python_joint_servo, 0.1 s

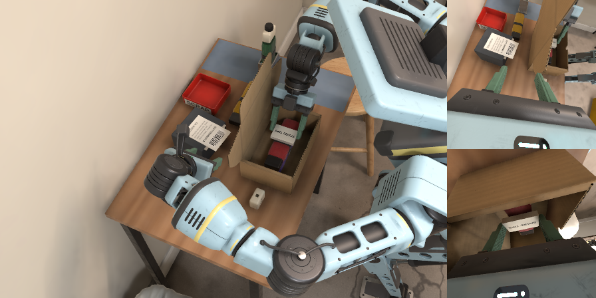R joints 137 23 -101 107 -78 50 -7, 470 54 830, 1 52 -85, -100 3 1, 68. L joints -36 128 80 70 142 -85 -73, 599 287 960, -3 -71 -71, -100 4 0, 58. Torso joints 258. Base. Camera 251 804 1944, 27 -47 -84, -91 -40 -7
right.servo_j([2.399, 0.397, -1.757, 1.875, -1.355, 0.868, -0.116])
right.gripper.move(0.068)
left.servo_j([-0.629, 2.228, 1.405, 1.225, 2.477, -1.484, -1.282])
left.gripper.move(0.058)
torso.move(0.258)
base.move(0.000, 0.000, 0.000)

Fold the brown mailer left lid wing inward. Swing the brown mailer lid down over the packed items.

right.servo_j([2.396, 0.397, -1.758, 1.875, -1.357, 0.866, -0.116])
right.gripper.move(0.058)
left.servo_j([-0.632, 2.234, 1.403, 1.236, 2.477, -1.468, -1.273])
